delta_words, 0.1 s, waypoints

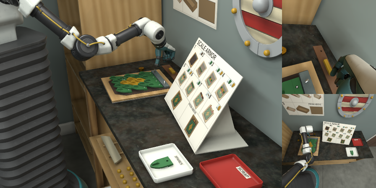R 72 674 1674, -7 100 2, 57 2 82, 28, tips 16 15 108, 17 72 108, 6 43 75, -10 40 66, -22 39 59. Base. Camera 748, -2 44 90, 100 4 0

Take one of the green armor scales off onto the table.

R left 51 down 2 near 65 tipaway 3 ccw 38 tipleft 5 close 21t502516498i502488500m500500500r500500500l500500500 B500500500
